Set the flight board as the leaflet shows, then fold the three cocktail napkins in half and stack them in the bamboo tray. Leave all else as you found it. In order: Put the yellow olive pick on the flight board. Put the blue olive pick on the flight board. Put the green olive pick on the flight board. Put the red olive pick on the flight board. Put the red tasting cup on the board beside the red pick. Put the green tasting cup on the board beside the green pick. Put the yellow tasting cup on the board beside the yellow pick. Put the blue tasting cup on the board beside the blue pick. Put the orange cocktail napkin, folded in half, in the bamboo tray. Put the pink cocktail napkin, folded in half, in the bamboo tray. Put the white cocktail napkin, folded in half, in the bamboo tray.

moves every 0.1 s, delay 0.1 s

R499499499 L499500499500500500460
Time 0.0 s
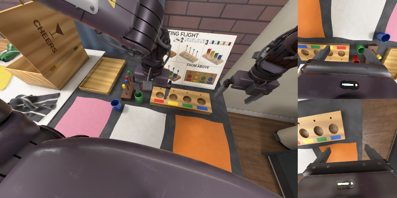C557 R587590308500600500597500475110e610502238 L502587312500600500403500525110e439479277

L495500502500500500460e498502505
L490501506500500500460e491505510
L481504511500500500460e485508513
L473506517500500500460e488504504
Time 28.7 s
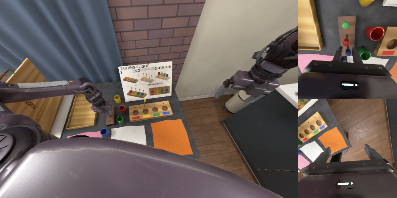C557 R587589307500600500597500475110e611502237 L424666327500600500599500512025e380554286

L500499499501500500493
hold
L501499498500500500493
hold
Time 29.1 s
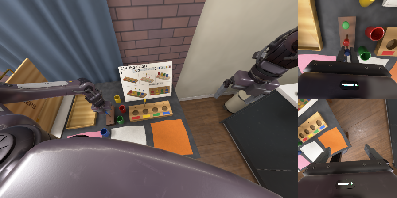C557 R587589307500600500597500475110e611502237 L424666327500600500599500512015e380554285

hold
L500500499
L500500499500500500494
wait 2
L500494499
L500487499
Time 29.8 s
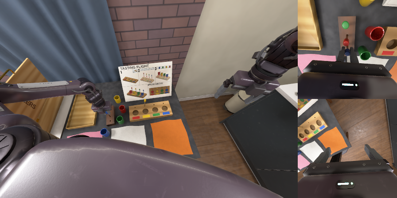C557 R587589307500600500597500475110e611502237 L424666327500600500599500512015e380554285

L500479499
L501472499
L505467499
L509467499
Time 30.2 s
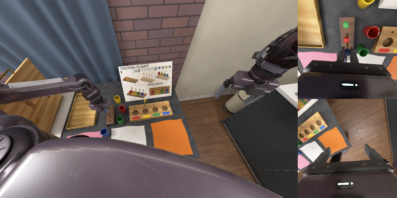C557 R587589307500600500597500475110e611502237 L424658327500600500599500512015e378552282

L516473499500501501500
L523481500e508495518
L528490502e513495525
L531497503e515497528
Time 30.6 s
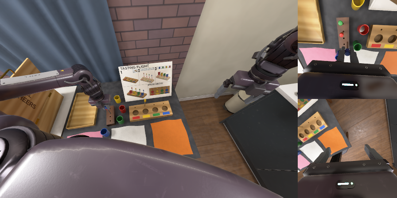C557 R587590307500600500597500475110e611502238 L431646328500600500599500511015e379550284

L533500503e518499530
L534499504e521499530
L535499503e524498530
L537499503
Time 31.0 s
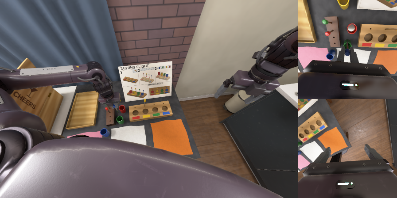C557 R587589307500600500597500475110e611502237 L445645329499600500599501511015e386549295

L537499504
L535499505
L534500505
L533501504
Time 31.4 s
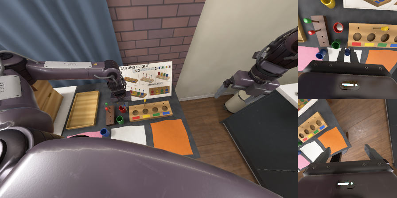C557 R587589307500600500597500475110e611502237 L461645331499600500599501511015e397549307

L533501504
L533502505
L533503505e534501518
L533503505
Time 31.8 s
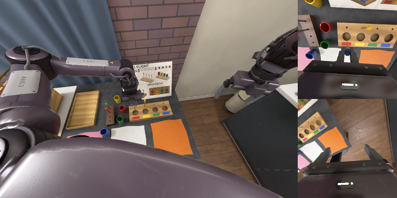C557 R587589307500600500597500475110e611502237 L476646334499600500599501511015e410550316

L532502506
L532501507
L532501508
L532501509
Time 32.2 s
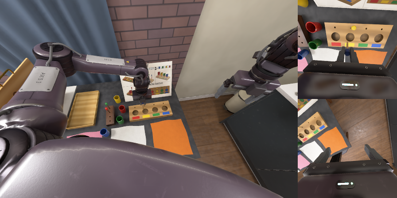C557 R587589307500600500597500475110e610502237 L491647337499600500599501511015e424551321

L531501510
L531501511
L530501512e537495503
L529500515e540491502
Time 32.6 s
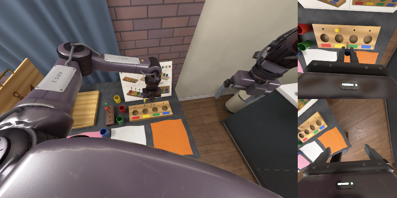C557 R587589307500600500597500475110e610502237 L505648342499600500599501511015e439553324

L529500517e539496499
L528501518e538505497
L527503520e539508494
L525504522
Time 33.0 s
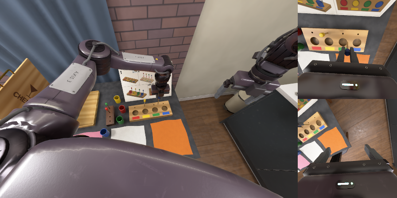C557 R587590307500600500597500475110e610502237 L518649349499600500599501511015e455551324

L520507517
L514511510
L508513504
L503512501
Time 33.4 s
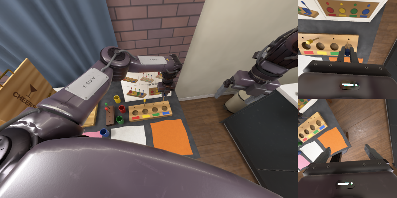C557 R587589307500600500597500475110e610502237 L528653357499600500599501511015e470555319

L499507499
L498502499
hold
hold
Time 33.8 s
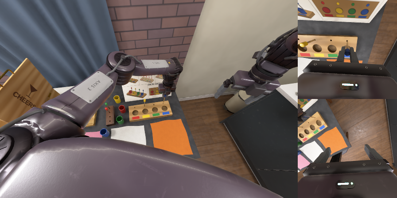C557 R587589307500600500597500475110e610502237 L529657357500600500599500511015e473558318

hold
hold
L497499498
L496499498
L496498498
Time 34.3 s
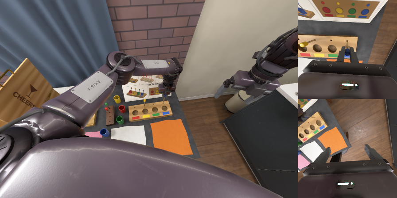C557 R587589307500600500597500475110e610502237 L529657357499600500599500511015e473558318

hold
hold
hold
L499501498
L499502498
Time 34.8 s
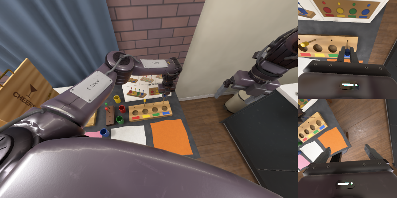C557 R587589307500600500597500475110e610502237 L529657357500600500599500511015e472558319

L499502498
L499502498
L499503498
L499504498
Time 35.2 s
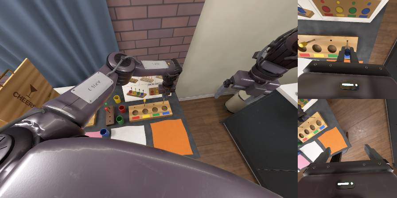C557 R587589307500600500597500475110e610502237 L529658357500600500599500511015e472558318

L498505499
L498505499
L498504499
L498504498
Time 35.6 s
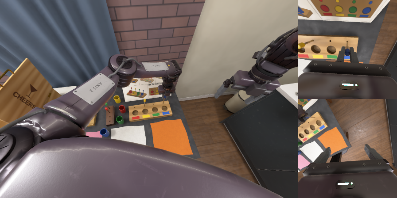C557 R587589307500600500597500475110e610502237 L529661357499600500599501511015e473560318

L498504498
L499504499
L499503499
L498503498
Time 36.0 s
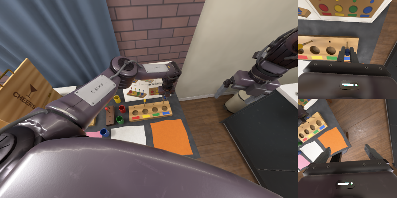C557 R587589307500600500597500475110e610502237 L529663357500600500599500511015e474562317

L498503498
L498504498
L498504498
L498503498
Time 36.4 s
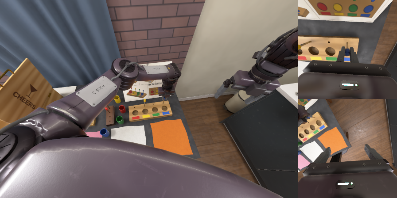C557 R587589307500600500597500475110e610502237 L529665357500600500599500511015e475563316

L498503498
L498503498
L498499498
hold
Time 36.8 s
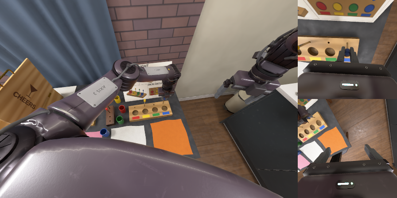C557 R587589307500600500597500475110e610502237 L529666357500600500599500511015e476564316

hold
hold
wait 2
L498499499500500500530
hold
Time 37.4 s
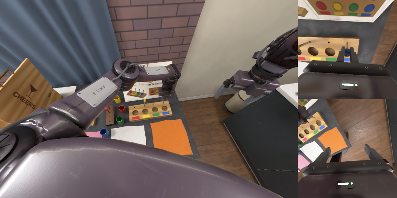C557 R587589307500600500597500475110e610502237 L529666357500600500599500511015e475564316

hold
hold
hold
hold
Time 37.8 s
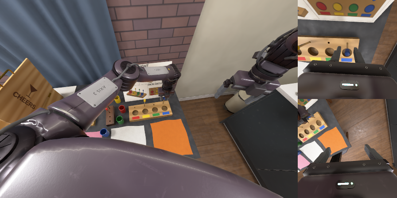C557 R587589307500600500597500475110e610502237 L529666357499600500599501511045e476564316

hold
hold
hold
hold
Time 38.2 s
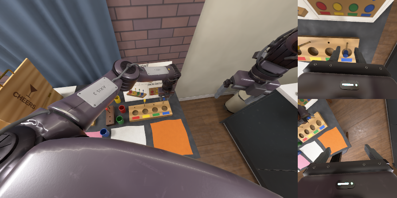C557 R587589307500600500597500475110e610502237 L529666357499600500599501511045e476564316

L498498498
L498491498
L498481499
L498476499500500499500
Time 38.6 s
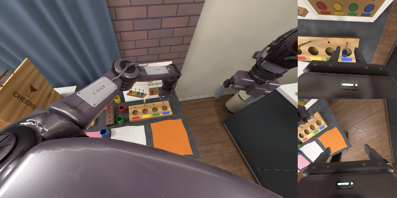C557 R587589307500600500597500475110e610502237 L529665357499600500599501511045e475563316

L498475498
L497483498
L498493498
hold
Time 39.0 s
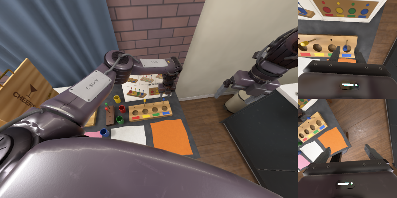C557 R587589307500600500597500475110e610502237 L529655357500600500599500511045e471557319

L499499499
hold
L494498498
L487497497
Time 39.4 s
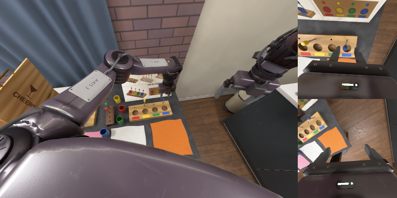C557 R587589307500600500597500475110e610502237 L529655357500600500599500511045e471557319

L478496497
L471496496
L465495495
L462495494
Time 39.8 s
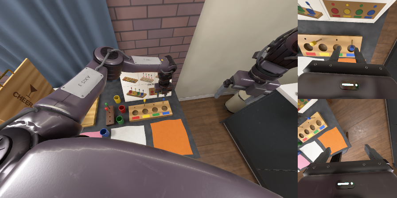C557 R587589307500600500597500475110e610502237 L521654356500600500599500511045e461555322

L461495494
L462495495
L462495495
L461496494
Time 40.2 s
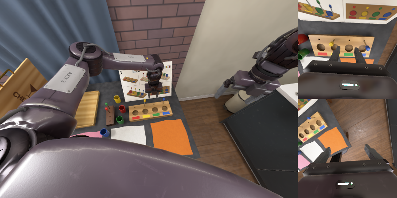C557 R587589307500600500597500475110e610502237 L505652354500600500599500511045e443552324

L461497494e468493496
L461497495
L461497495
L462498494
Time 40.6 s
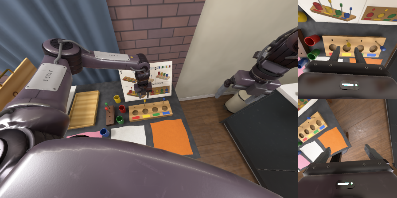C557 R587589307500600500597500475110e610502237 L488650352501600500599499511045e427549322

L461499494
L461499495
L459500495
L457500494
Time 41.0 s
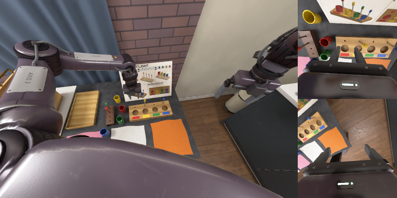C557 R587589307500600500597500475110e610502237 L471649350500600500599499511045e413548317

L455500493e473496482
L455500493
L455501494
L456501494
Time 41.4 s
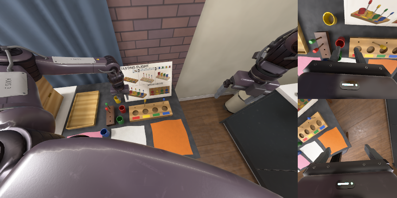C557 R587590307500600500597500475110e611503237 L452651348501600500599499511045e398547308

L458501494500499501500
L461502494
L465502495
L469502495500500500500
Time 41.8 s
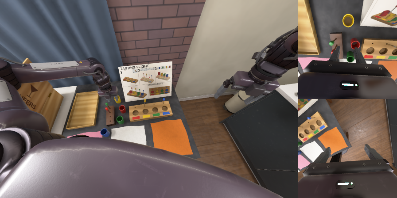C557 R587590307500600500597500475110e611503237 L433652346500600500599500511045e388548298

L475505496
L481510497
L488518497
L495527498
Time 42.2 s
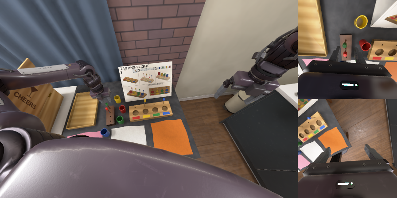C557 R587590307500600500597500475110e611503237 L421655345500600500599500511045e384549292

L499527499
L500519499
L501509499
hold
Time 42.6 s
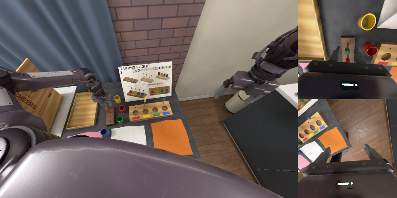C557 R587590307500600500597500475110e611502237 L420666344500600500599500511045e385552294

hold
hold
hold
hold
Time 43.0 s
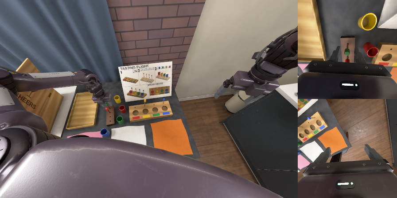C557 R587590307500600500597500475110e611502237 L420666345500600500599500511045e386553295

hold
L502499499
L503499499
hold
hold
